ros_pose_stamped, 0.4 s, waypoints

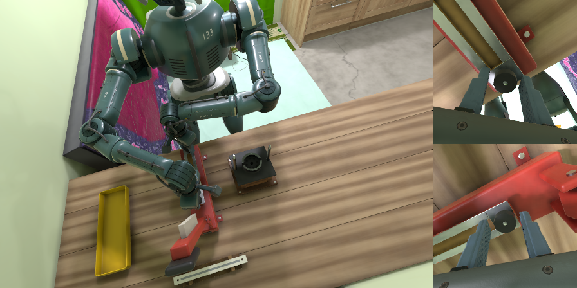R 541 -128 104, 0 -1 -100, 96 -26 1, 38. L 328 -125 95, 0 1 -100, -76 -65 0, 38. Base. Camera 782 -27 803, -52 2 -85, 25 96 -13
right_pose: {position: {x: 0.5414, y: -0.1285, z: 0.1040}, orientation: {x: 0.795, y: 0.607, z: -0.002, w: 0.006}}
right_gripper: {position: 0.0383}
left_pose: {position: {x: 0.3279, y: -0.1249, z: 0.0955}, orientation: {x: -0.910, y: 0.416, z: 0.002, w: 0.003}}
left_gripper: {position: 0.0383}
base: {forward: 0.0000, left: 0.0000, turn_left: 0.000}

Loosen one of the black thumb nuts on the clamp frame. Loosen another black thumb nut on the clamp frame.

right_pose: {position: {x: 0.5413, y: -0.1284, z: 0.0977}, orientation: {x: 0.795, y: 0.607, z: -0.002, w: 0.006}}
left_pose: {position: {x: 0.3282, y: -0.1250, z: 0.0955}, orientation: {x: -0.910, y: 0.415, z: 0.001, w: 0.003}}
base: {forward: -0.0002, left: 0.0001, turn_left: 0.000}
